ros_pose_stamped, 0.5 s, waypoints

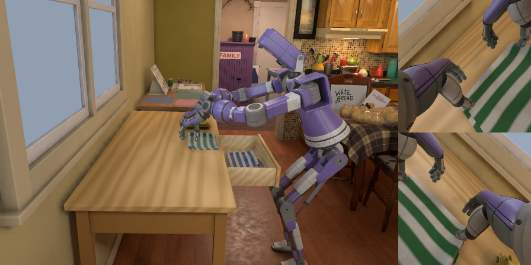R 675 -120 857, 4 2 -100, 95 30 5, 53, tips 15 12 125, 21 81 125, 4 81 126, -12 82 122. L 673 48 855, 5 -1 -100, -95 31 -5, 57, tips 15 -10 125, 21 -82 126, 4 -81 125, -12 -82 121. Base. Camera 667 1826 1450, -3 -95 -30, -100 2 2
right_pose: {position: {x: 0.6753, y: -0.1195, z: 0.8568}, orientation: {x: 0.590, y: 0.807, z: 0.019, w: 0.013}}
right_gripper: {position: 0.0535}
right_thumb: {thumb_x: 0.0148, thumb_y: 0.0122, thumb_z: 0.1245}
right_index: {index_x: 0.0213, index_y: 0.0807, index_z: 0.1252}
right_middle: {middle_x: 0.0039, middle_y: 0.0807, middle_z: 0.1256}
right_ring: {ring_x: -0.0124, ring_y: 0.0818, ring_z: 0.1215}
left_pose: {position: {x: 0.6726, y: 0.0479, z: 0.8552}, orientation: {x: -0.586, y: 0.810, z: -0.017, w: 0.015}}
left_gripper: {position: 0.0565}
left_thumb: {thumb_x: 0.0150, thumb_y: -0.0103, thumb_z: 0.1249}
left_index: {index_x: 0.0205, index_y: -0.0821, index_z: 0.1255}
left_middle: {middle_x: 0.0040, middle_y: -0.0815, middle_z: 0.1253}
left_ring: {ring_x: -0.0125, ring_y: -0.0824, ring_z: 0.1214}
base: {forward: 0.0000, left: 0.0000, turn_left: 0.000}

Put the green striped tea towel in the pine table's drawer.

right_pose: {position: {x: 0.6745, y: -0.1188, z: 0.8204}, orientation: {x: 0.591, y: 0.807, z: 0.019, w: 0.011}}
right_gripper: {position: 0.0536}
right_thumb: {thumb_x: 0.0149, thumb_y: 0.0125, thumb_z: 0.1244}
right_index: {index_x: 0.0213, index_y: 0.0802, index_z: 0.1252}
right_middle: {middle_x: 0.0039, middle_y: 0.0800, middle_z: 0.1256}
right_ring: {ring_x: -0.0124, ring_y: 0.0813, ring_z: 0.1216}
left_pose: {position: {x: 0.6714, y: 0.0488, z: 0.8193}, orientation: {x: -0.586, y: 0.810, z: -0.007, w: 0.009}}
left_gripper: {position: 0.0538}
left_thumb: {thumb_x: 0.0150, thumb_y: -0.0125, thumb_z: 0.1249}
left_index: {index_x: 0.0205, index_y: -0.0824, index_z: 0.1255}
left_ring: {ring_x: -0.0125, ring_y: -0.0828, ring_z: 0.1214}
base: {forward: -0.0006, left: 0.0000, turn_left: 0.000}
